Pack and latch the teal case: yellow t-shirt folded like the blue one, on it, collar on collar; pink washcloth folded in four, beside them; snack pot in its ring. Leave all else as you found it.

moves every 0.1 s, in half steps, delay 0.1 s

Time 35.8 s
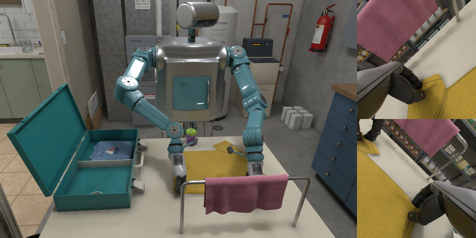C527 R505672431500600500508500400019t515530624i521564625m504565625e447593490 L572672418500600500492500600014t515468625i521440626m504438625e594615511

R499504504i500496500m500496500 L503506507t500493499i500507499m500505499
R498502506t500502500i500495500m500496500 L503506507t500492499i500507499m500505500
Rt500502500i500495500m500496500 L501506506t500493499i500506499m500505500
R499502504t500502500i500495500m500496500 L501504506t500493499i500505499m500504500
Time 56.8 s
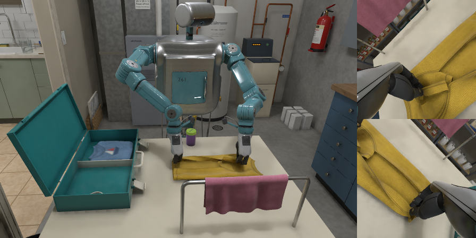C527 R502669473498594534508534406000t514540624i522553626m504553625e446579512 L571666468497594533492466594000t514460624i521447626m504448624e601618540

Rt501479500i499519499m501517500 Lt501521501i500481499m500481501
Rt500487500i500511499m500509499 Lt500513501i500488500m500491501
Rt500496500i500504499m500503500 Lt500504500i500497500
hold
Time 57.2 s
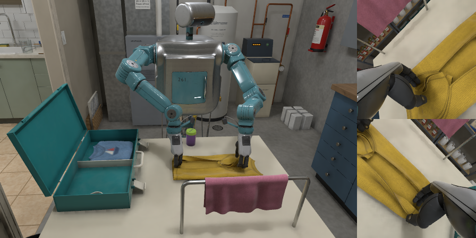C527 R502669473498594534508534406036t515521624i521572625m504572625e446579512 L570666468497594533492466594036t515479624i521428625m504428626e601618540

Ri500499500 Lt500499500m500501500
hold
R500500500497500501500
R501498498494500501500 L498500499496500499500
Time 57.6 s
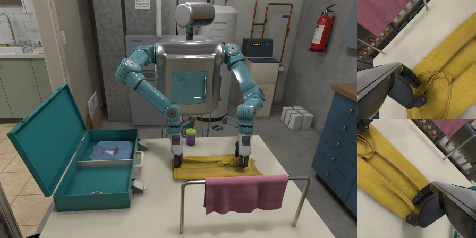C527 R502669473498594534508534406035t515522625i521571625m504572626e446579512 L570666468497594533492466594035t515478624i521429625m504429626e601618540

R501498498491500499500 L499498497491500499500
R501498498488500499500 L501498496491500499500
R499500497488500499500 L501498496488500499500
R499500494487500498500 L501500496487500498500
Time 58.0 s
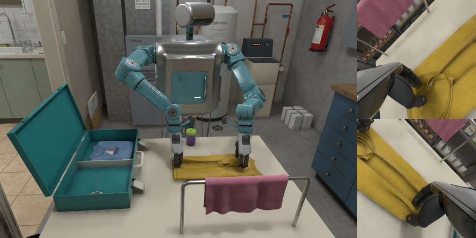C527 R502669472498597526508526404035t515522625i521571625m504572626e445578512 L570665467498596527492473596035t515478624i521429625m504429626e603619542

R499498494486500500500 L500500493487500498500
R501496496484500499500 L501500491487500498500
R500498493484500499500 L502498489486500500500
R500498493484500499500e500498500 L501498488486500500500
